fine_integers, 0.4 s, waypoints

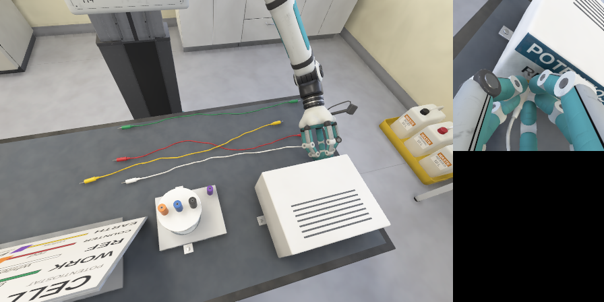R 636 530 914, 88 -2 -47, -17 -95 -28, 15, tips 0 -15 146, 14 -5 146, 9 12 147, -10 14 148, -16 -5 147. Base. Camera 853 133 1444, -48 18 -86, 25 97 6
63620,52962,91392,-25344,4356,-15234,1546,0,-1518,14649,1408,-468,14649,859,1191,14669,-1010,1406,14761,-1634,-536,14748,0,0,0

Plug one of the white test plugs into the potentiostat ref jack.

64935,52850,91474,-25314,4356,-15289,1420,0,-1519,14647,1437,-474,14663,834,1162,14648,-1116,-1086,13550,-132,1471,13445,-16,-3,6
